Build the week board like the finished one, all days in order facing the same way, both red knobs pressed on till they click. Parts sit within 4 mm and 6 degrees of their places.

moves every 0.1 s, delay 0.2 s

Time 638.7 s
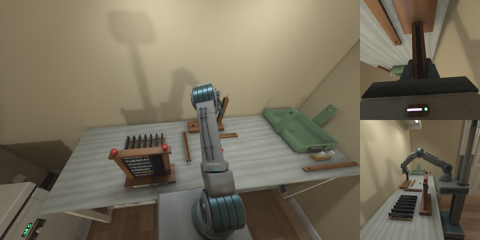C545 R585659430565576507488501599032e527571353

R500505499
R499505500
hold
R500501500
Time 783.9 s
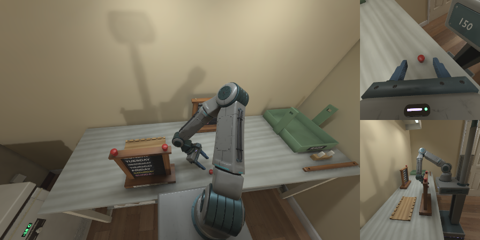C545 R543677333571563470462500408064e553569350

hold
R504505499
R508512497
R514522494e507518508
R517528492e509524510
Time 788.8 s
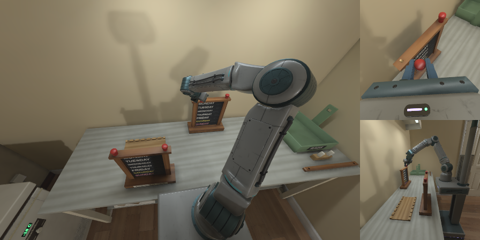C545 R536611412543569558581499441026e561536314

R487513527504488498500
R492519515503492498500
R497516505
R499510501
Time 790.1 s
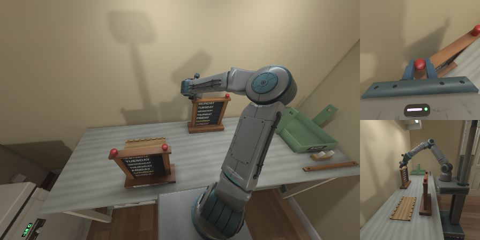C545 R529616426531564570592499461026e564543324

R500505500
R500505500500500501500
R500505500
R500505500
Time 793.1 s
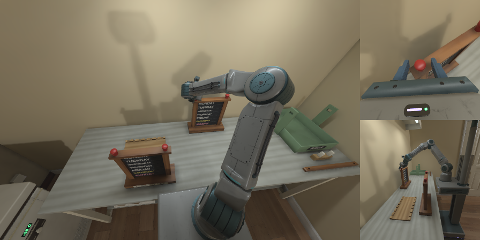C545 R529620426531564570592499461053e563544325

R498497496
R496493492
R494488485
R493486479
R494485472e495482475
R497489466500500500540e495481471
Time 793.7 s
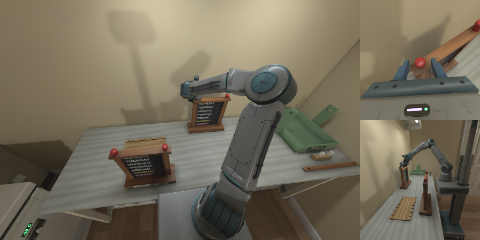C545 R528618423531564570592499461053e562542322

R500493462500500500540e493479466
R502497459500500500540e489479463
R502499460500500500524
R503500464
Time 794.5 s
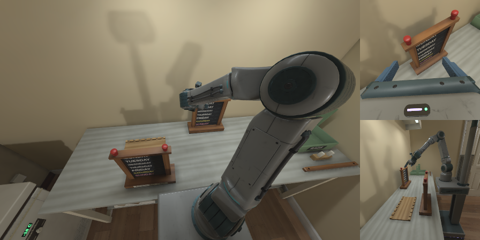C545 R528614396531564571592499461110e554527296

hold
hold
hold
hold
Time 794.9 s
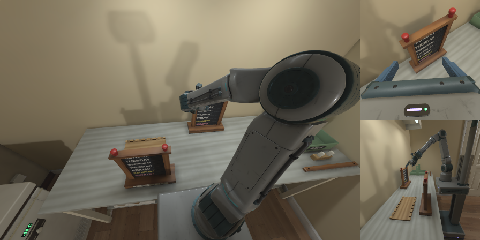C545 R529614393531564571592499461110e552526293

hold
hold
hold
hold
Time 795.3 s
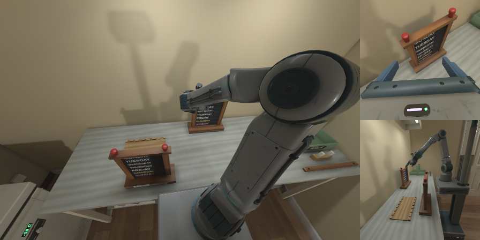C545 R529614393531564570592499461110e552526293

hold
hold
hold
hold
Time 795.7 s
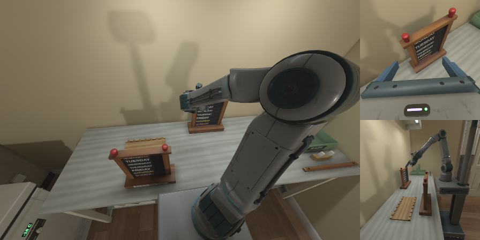C545 R529614393531564570592499461110e552526293

done
